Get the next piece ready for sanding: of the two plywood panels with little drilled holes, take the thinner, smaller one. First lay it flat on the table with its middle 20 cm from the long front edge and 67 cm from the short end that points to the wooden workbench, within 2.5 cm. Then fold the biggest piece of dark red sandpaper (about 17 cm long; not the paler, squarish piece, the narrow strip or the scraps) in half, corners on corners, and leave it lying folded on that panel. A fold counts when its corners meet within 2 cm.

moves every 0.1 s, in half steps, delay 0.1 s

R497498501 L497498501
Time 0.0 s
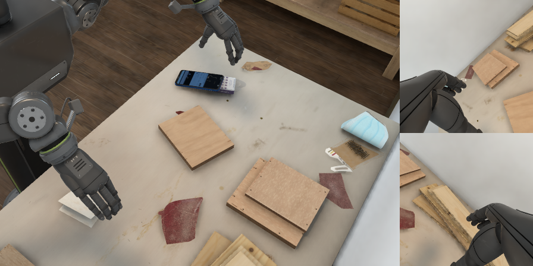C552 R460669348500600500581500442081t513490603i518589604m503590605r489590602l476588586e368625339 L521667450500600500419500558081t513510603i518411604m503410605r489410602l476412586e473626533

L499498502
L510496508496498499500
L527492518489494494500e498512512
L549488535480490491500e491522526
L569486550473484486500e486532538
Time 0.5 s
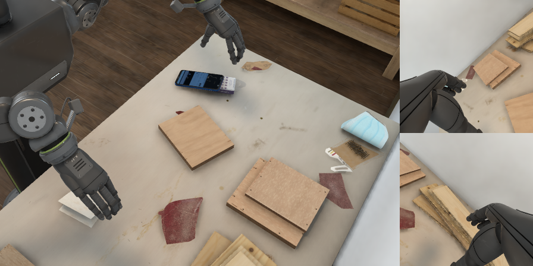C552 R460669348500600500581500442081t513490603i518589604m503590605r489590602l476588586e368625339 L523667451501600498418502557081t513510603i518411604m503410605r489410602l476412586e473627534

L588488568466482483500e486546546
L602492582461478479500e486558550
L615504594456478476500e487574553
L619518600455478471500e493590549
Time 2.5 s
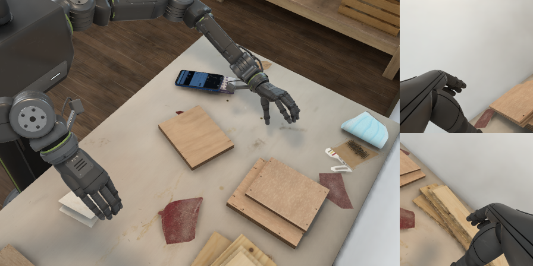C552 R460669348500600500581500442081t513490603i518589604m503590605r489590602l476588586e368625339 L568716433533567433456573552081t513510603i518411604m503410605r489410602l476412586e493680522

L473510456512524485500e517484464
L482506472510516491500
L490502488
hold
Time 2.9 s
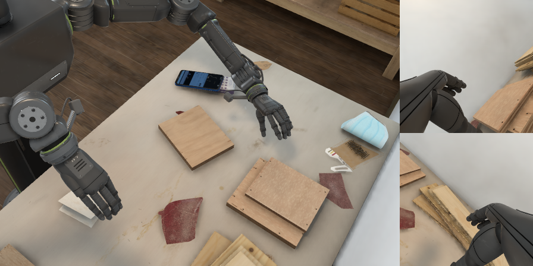C552 R460669348500600500581500442081t513490603i518589604m503590605r489590602l476588586e368625339 L563719424529569434472572563081t513510603i518411604m503410605r489410602l476412586e496678515

L496498499
hold
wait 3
L496496501
hold
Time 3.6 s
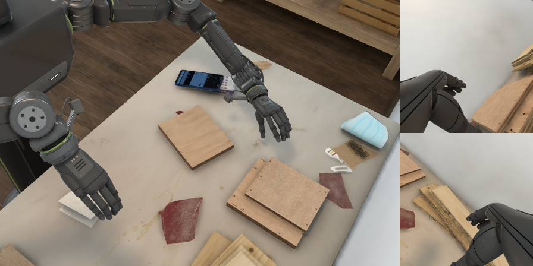C552 R460669348500600500581500442081t513490603i518589604m503590605r489590602l476588586e368625339 L563719423528570434473572564081t513510603i518411604m503410605r489410602l476412586e496677515

hold
hold
L497504497t500499500i500501500m500501500r500501500l500501500
L498512495498502499500t500494501i500506501m500507500r500507500l500505503
L499520491t500489501i500511501m500512500r500512500l500508504
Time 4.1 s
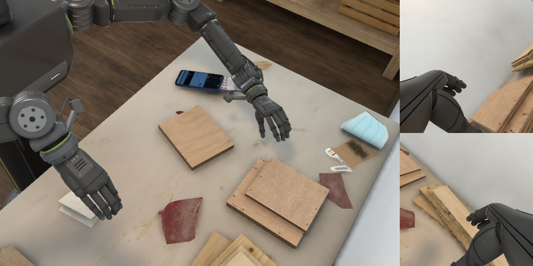C552 R460669348500600500581500442081t513490603i518589604m503590605r489590602l476588586e368625339 L562719423528570434473572564081t513509603i518412605m503411605r489411602l476413586e496677515

L501526492t500485501i500514501m500512500r500512500
L502530490t500487500i500512500m500512500r500512500l501508503
L502532490t500488500i500511500m500512500r500512500l501508502
L502534490t500488500i500511500m500512500r500512500l500512502
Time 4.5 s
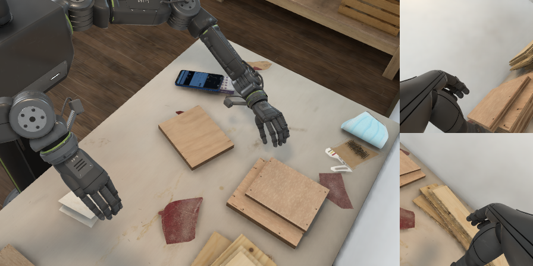C552 R460669348500600500581500442081t513490603i518589604m503590605r489590602l476588586e368625339 L563724421527569433473572564054t513494605i518428606m503427605r490426602l477423591e496680512

L502532490t500495500i500505500m500505500r500505500l500507501
L503530491t500496500i500505500m500505500r500505500l500505500
L503528491m500501500l500505500
L501526492t501484497i500510498m500505499l500504500
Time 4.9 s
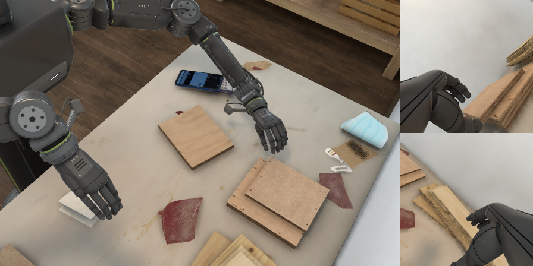C552 R460669348500600500581500442081t513490603i518589604m503590605r489590602l476588586e368625339 L564729420527569433473572564037t513486605i518437606m503436605r490436602l477433592e497683508

L500522494t500499500i500502500m500501500
L499522496t500502500i500498500m500501500
L499522497
L498522499i500498500
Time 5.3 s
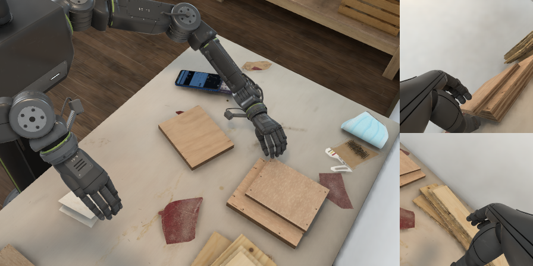C552 R460669348500600500581500442081t513490603i518589604m503590605r489590602l476588586e368625339 L564734418528569433473572564031t513482604i518439605m503438605r490437602l477436592e497686505

L498520499
L497514501
hold
hold
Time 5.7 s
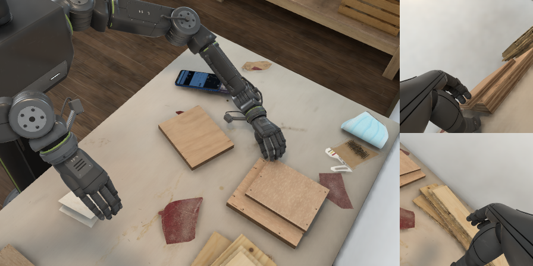C552 R460669348500600500581500442081t513490603i518589604m503590605r489590602l476588586e368625339 L564737418528569433473572564031t513481604i518438605m503438605r490437602l477436592e496688503

Lt500503501
hold
Lt500504501
L499498497
L501492492t500505501
L505490487502500501500t500506501
L508490477
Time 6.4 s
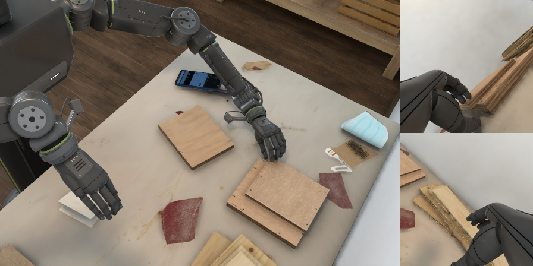C552 R460669348500600500581500442081t513490603i518589604m503590605r489590602l476588586e368625339 L564736418528569433473572564033t513483605i518438605m503438605r490437602l477436592e497688503

L509494476
L509496474
L509498476
L507498479t499500499
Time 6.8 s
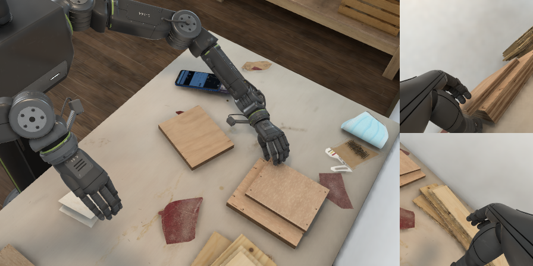C552 R460669348500600500581500442081t513490603i518589604m503590605r489590602l476588586e368625339 L566736414527570434473572564036t513486605i518438605m503438605r490437602l477436592e497688499

L504498484
hold
Lt500498500
hold
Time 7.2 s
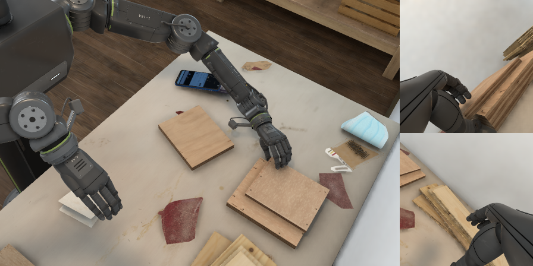C552 R460669348500600500581500442081t513490603i518589604m503590605r489590602l476588586e368625339 L567736411527570434473572564035t512485604i518438605m503438605r490437602l477436592e497689495

hold
L499498502499498497500t500495500i500505500m500505500r500505500l500504500
L499496502
L499494502t501500500i500505500m500505500r500505500l500504500
L497490501t500502500i500505500m500505500r500505500l500505500
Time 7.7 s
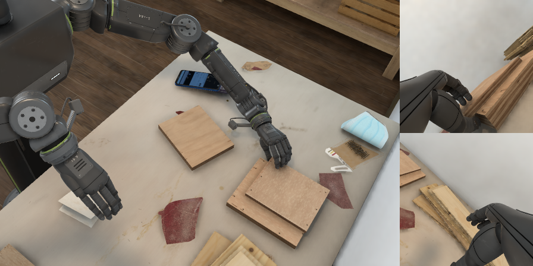C552 R460669348500600500581500442081t513490603i518589604m503590605r489590602l476588586e368625339 L568736411529569434473572564027t512481605i518442605m504442605r490442602l477439592e497689495

L497488501i500505500m500505500r500505500l500505500
L496486501i500505500m500505500r500505500l500505500
Lt500499500i500505500m500505500r500505500l500506500
L497492501i500505500m500505500r500505500l500506500
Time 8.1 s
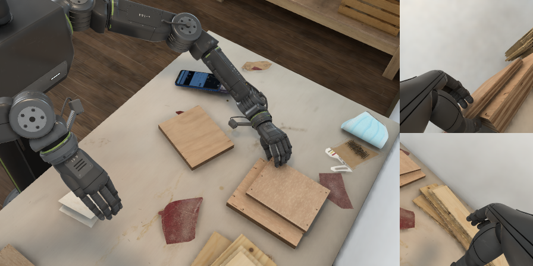C552 R460669348500600500581500442081t513490603i518589604m503590605r489590602l476588586e368625339 L567734411529569434473572564025t512485605i518448605m504448605r490448602l477445592e497688496

L497488501i500505500m500505500r500505500l500506500
L497480501t501488498i500504499m500502499r500505500l500505500
L497472501t503470491i499511495m500506496
L495464502t505457481i499519490m500510494
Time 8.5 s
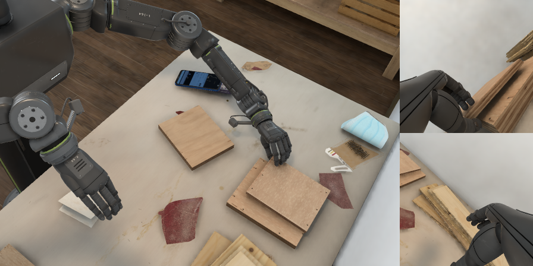C552 R460669347500600500581500442081t513490603i518589604m503590605r489590602l476588586e367625339 L568733411529569434473572564022t513485605i518451606m503450606r490453602l476452592e498687497

L496460501t505457478i499523487m501514493r501507497
L497458501t504461480i499527486m501517492r501509496l500501500
L496454505505500504500i500528486l500503500
L493446512511500506500m501517492
